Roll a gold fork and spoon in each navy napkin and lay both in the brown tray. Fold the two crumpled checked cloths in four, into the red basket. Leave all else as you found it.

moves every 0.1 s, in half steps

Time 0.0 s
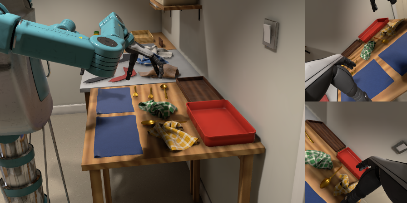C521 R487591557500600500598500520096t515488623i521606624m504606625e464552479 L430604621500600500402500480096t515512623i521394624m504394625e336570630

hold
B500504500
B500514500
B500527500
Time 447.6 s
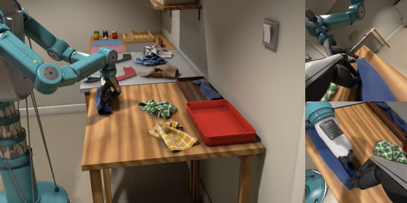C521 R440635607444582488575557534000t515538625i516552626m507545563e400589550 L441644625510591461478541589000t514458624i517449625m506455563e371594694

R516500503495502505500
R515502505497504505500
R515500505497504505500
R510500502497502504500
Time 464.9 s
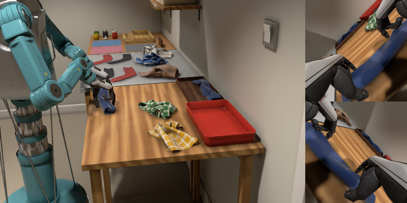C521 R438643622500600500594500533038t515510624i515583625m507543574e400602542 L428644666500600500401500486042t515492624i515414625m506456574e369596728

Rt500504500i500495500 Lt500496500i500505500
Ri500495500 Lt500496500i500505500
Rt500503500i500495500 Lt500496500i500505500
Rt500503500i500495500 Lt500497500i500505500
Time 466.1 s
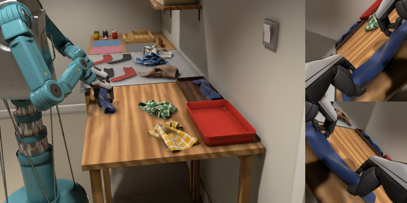C521 R438643622500600500594500533016t515523625i515566626m507543574e400602542 L428643666500600500401500486025t515482624i515428626m506456574e369596728

Rt500505500i500494500 Li500507500
Rt500505500i500494500 Lt500496500i500506499
Rt500506500i501494500 Lt500491499i501511498m500500498
Rt500506500i501494500 Lt501487498i502514497m500500497
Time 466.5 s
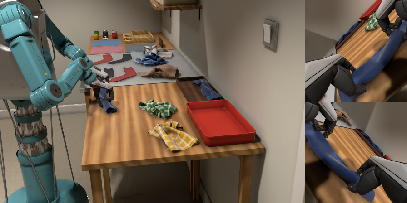C521 R438643622500600500594500533008t515529625i516560626m507543574e400602542 L428644666500600500401500486022t515480625i515431626m506456574e369596728

Rt500506500i501494500 Lm500500497
Rt500506500i501494500 Lt500492498i501508498m500500497
Rt500506499i501493499 Lt500495499i500506499m500500497
Rt500507499i501492498 Lt500496499i500504499m500500497
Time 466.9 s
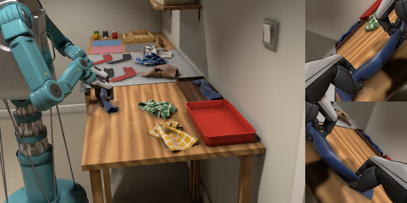C521 R438643622500600501594500533000t515534625i516555626m507543574e400602542 L428643666500600500401500486005t516469623i516443624m506456570e369596728

Rt500507499i501492498 Lt500496500i500504499m500500497
Rt500504499i500496499 Lt500496500i501504499m500500497
Rt501509497i501491497m500500499 Lt500496499i501504499m500500497
Rt501513496i502487496m500500497 Lt500495499i501505499m500500497
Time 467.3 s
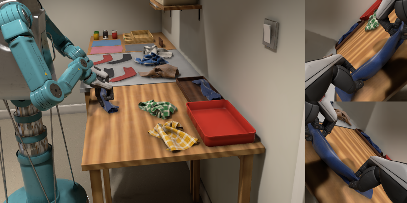C521 R438643622500600501594500533000t515534625i516553626m507543574e400602542 L428643666500600500401500486003t516468623i517444624m507456566e369596728

Rt501514496 Lm500500497
Rm500500497 Lt500495499m500499498
Rt501512497i502489497m500500497 Li501505499m500499498
Rt501510498i501493498m500500497 Lt500494499
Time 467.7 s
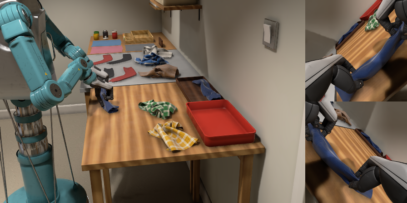C521 R438643622500600501594500533000t514533625i517552626m507543571e400602542 L428643666500600500401500486003t516468623i517445624m507455563e369596728

Rt501509498i501494498m500500497 Li501506498
hold
Rm500501498 Lt500493498i500507498
Rm500501499
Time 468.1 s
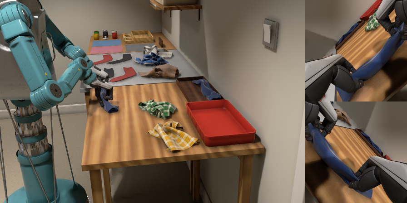C521 R438643622500600501594500533000t514533626i517552626m507543567e400602542 L428643666500600500401500486002t516468624i517445624m507455562e369596728

hold
Rm500500501
hold
hold
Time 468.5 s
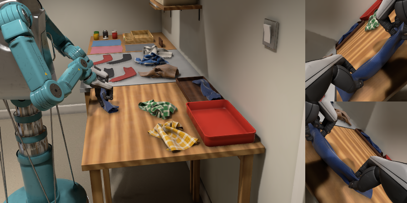C521 R438643622500600501594500533000t514533626i517552626m507544568e400602542 L428643666500600500401500486002t516467624i516445625m507455562e369596728

hold
hold
hold
hold
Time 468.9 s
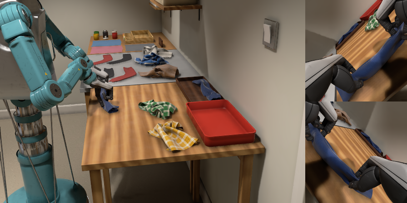C521 R438643622500600501594500533000t514533626i517552626m507544568e400602542 L428643666500600500401500486002t516467623i516445625m507455562e369596728

hold
hold
hold
hold
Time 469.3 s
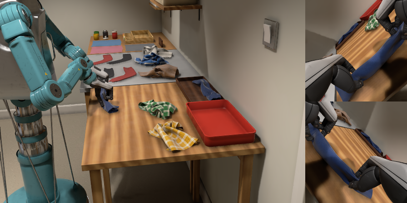C521 R438643622500600501594500533000t514533626i517552626m507544568e400602542 L428643666500600500401500486002t516467623i516446625m507455562e369596728

hold
Rt501511497i501492497m500500499 Lt501490498i502509497
Lt501489497i502510496
Rt501512497m500500498
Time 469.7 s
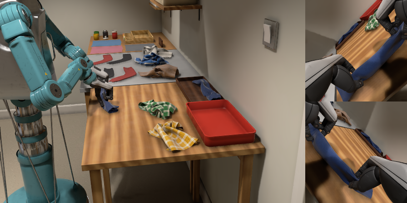C521 R438643622500600501594500533000t514532626i517551625m507544567e400602542 L428643666500600500401500486001t516467624i517447624m507455562e369596728

Rt501513497i501491497 Lt500489497i501510496
hold
hold
hold
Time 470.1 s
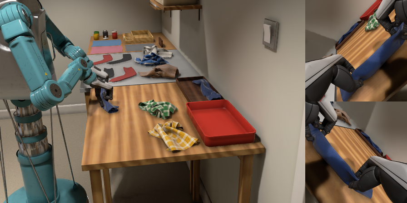C521 R438643622500600501594500533000t514532626i517551625m507544566e400602542 L428643666500600500401500486000t516466624i517447624m507455562e369596728

Lt501489497
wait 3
L500502500
hold
hold
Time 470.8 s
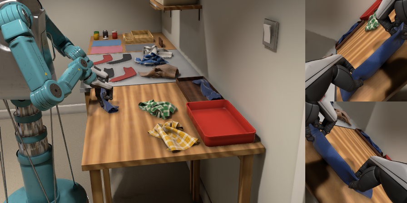C521 R438643622500600501594500533000t514532626i517551625m507544566e400602542 L428643666500600500401500486000t516465624i517447624m507455562e369596728

R500498500 L500496500
R500494500 L500492500
R502490500 L502490500i502510496
R502488500 L502490500
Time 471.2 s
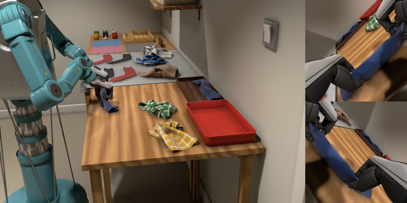C521 R438642622500600500594500533000t514533626i517551625m507544566e400602542 L428642666500600500401500486000t516465624i517447624m507455562e370596728

R500488500 L502490500
R500490500 L502490500
R502490500 L500490500
R502490500 L500488500
